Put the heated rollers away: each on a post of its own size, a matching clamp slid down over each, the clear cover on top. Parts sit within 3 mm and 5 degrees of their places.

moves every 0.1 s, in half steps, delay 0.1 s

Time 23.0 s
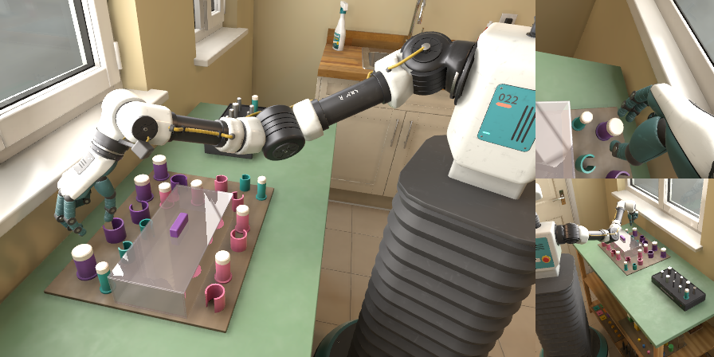C534 R425618378500600500427500432037t515521625i524573625m506573626r490540566l478539559e513589427

B503501517
B501500508
hold
hold
hold
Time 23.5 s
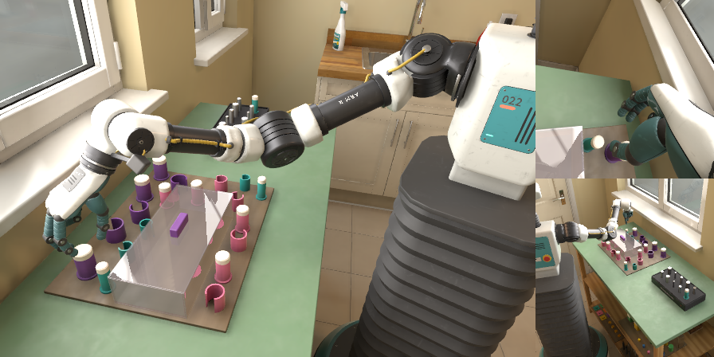C534 R426618371500600500429500430037t515521625i524573625m506573626r490540566l478539559e513589422

hold
R506508501500494500500
R510522504500486500500
R515542509500476500500
R519552509500472502500
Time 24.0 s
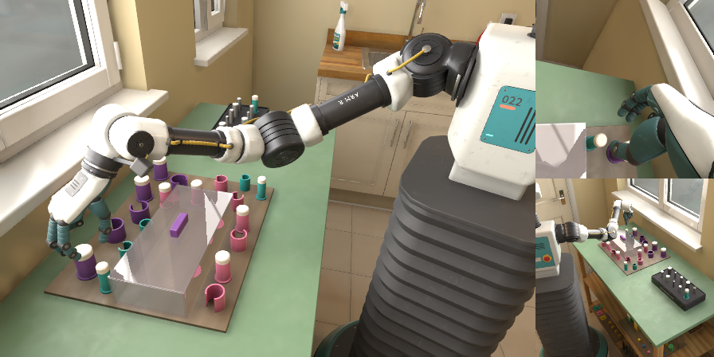C534 R427623372500600500436500424037t515521625i524573625m506573626r490540566l478539559e513590424

R517546507500476502500
R513530504500482500500
R508512501
hold
hold
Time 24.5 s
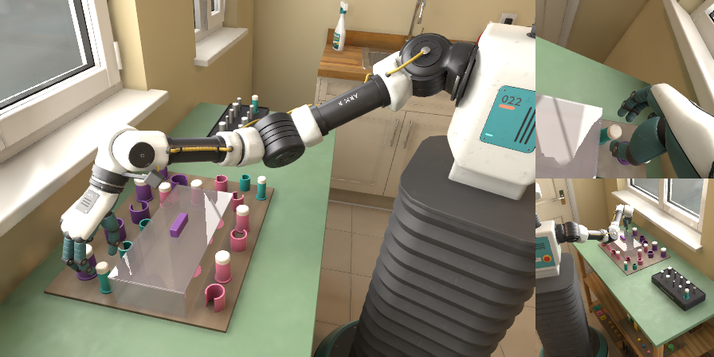C534 R429631373500600500446500416037t515521625i524573625m506573626r490540566l478539559e513591426

hold
R504510503t500506500i500495500m501494500
R504526503
R504532503t500505500i500494500m500494500
R504524501t500505500i500494500m500494500
R504510501t500505500i500494500m500494500
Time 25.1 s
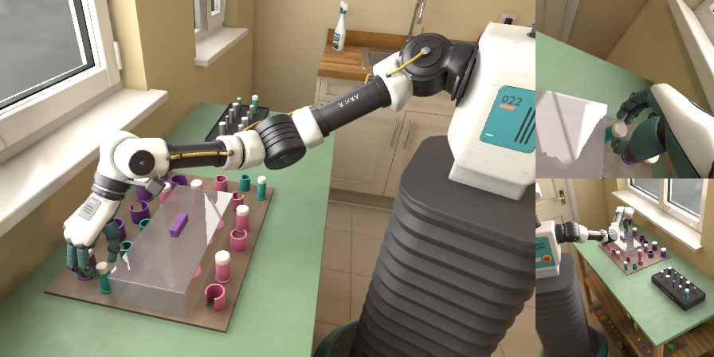C534 R429637373500600500446500416024t515527625i524566626m506566626r490540566l478539559e514592425

Rt500505500i500494500m500494500
R504496503t500500499i500494500m500499500
Rt500499500i500494500
Rt500505499i499498499m500496498
Rt501511498i499498499m500494498r500500498l501501499
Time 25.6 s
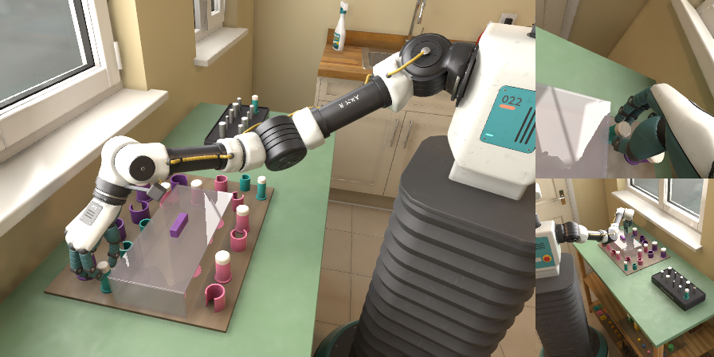C534 R429638373500600500446500416019t515527625i525559626m506563626r490540566l478539559e514592425

Ri499499499m500495499r500500497l501501497
R504494501i499497499
R504484501t501510498m499495498r500500497l501500497
R504468503r500500497
R503442509t500510497i499496498m500494497l500500498
